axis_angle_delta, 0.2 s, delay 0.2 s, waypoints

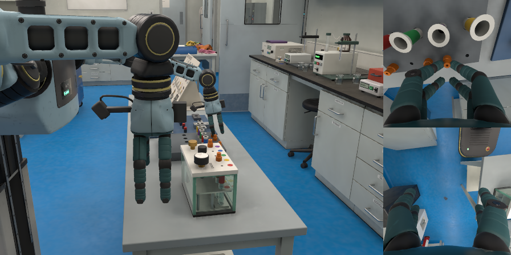R 349 -382 279, 0 0 -100, 0 100 0, 112, tips 19 -66 131, 19 66 131, -19 66 131, -19 -66 131. L 573 455 64, 21 -1 -98, 9 100 0, 9, tips 18 12 132, 19 -13 131, -19 -12 131, -19 12 131. Base. Camera 375 -918 540, 6 95 -32, 100 -7 0

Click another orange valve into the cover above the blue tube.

right position: 0.0 0.0 0.0; rotation: 0.00 -1.00 0.04 0.1
left position: 0.0 0.0 0.0; gripper: 0.0; thumb: 0.0 -0.5 -0.2; index: 0.0 0.6 -0.3; middle: 0.0 0.4 -0.2; ring: 0.0 -0.3 -0.2
base: 0.0 -0.1 0.0
